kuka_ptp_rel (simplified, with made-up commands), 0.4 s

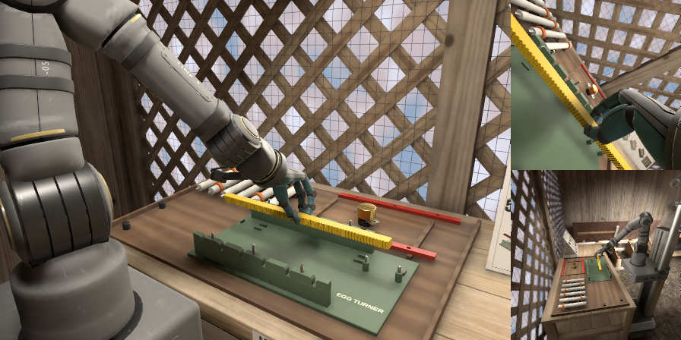R joints -76 17 -94 144 -49 -18 42, 429 -100 983, 15 -21 -97, 98 -5 17, 10, tips 12 27 104, 17 50 105, 3 51 105. Torso joints 592. Base. Camera -118 -438 1300, 74 59 -34, 61 -79 -4

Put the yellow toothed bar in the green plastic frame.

PTP_REL {A1 11.64, A2 7.44, A3 12.27, A4 0.70, A5 6.69, A6 -8.21, A7 -2.48}
GRIP(0.0)
